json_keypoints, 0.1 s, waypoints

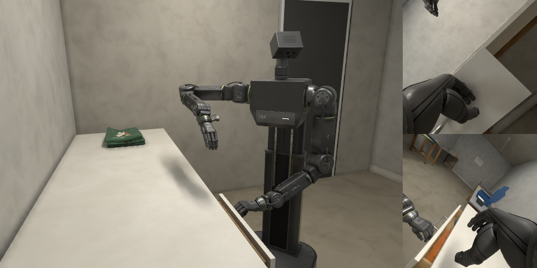R 405 -194 1008, 14 15 -98, 66 72 21, 53, tips 13 7 105, 18 72 105, 3 73 105, -10 73 102, -24 75 92. L 433 -65 703, 51 -44 -74, -55 49 -67, 14, tips 12 -26 104, 18 -52 105, 3 -53 106, -10 -53 102, -23 -55 92. Base. Camera 1463 415 1372, -82 -52 -24, -53 85 -2
{"right": {"points": [387.7, -211.9, 1125.6, 380.7, -220.0, 1000.6, 428.7, -167.1, 1015.8], "thumb": [12.6, 6.6, 104.7], "index": [17.7, 71.9, 105.2], "middle": [3.2, 72.6, 105.2], "ring": [-10.4, 72.8, 102.2], "little": [-23.6, 75.4, 91.6]}, "left": {"points": [372.0, -11.8, 791.6, 423.4, -56.7, 691.5, 442.0, -73.3, 714.1], "thumb": [12.4, -26.3, 104.3], "index": [17.6, -52.2, 105.4], "middle": [3.1, -53.0, 105.6], "ring": [-10.4, -52.8, 102.2], "little": [-23.0, -54.7, 92.0]}, "base": [0.0, 0.0, 0.000]}

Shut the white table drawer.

{"right": {"points": [388.3, -212.2, 1125.3, 381.0, -220.4, 1000.3, 429.3, -167.1, 1015.6], "thumb": [12.7, 6.3, 104.7], "index": [17.7, 72.7, 105.2], "middle": [3.2, 71.7, 105.5], "ring": [-10.4, 73.0, 102.2], "little": [-23.6, 75.5, 91.8]}, "left": {"points": [393.1, -27.7, 793.1, 442.3, -72.0, 691.1, 464.1, -91.1, 717.5], "thumb": [12.4, -26.2, 104.3], "index": [17.6, -52.7, 104.9], "middle": [2.5, -66.1, 108.0], "ring": [-10.4, -53.0, 102.2], "little": [-23.1, -55.1, 92.0]}, "base": [0.0, 0.3, 0.000]}
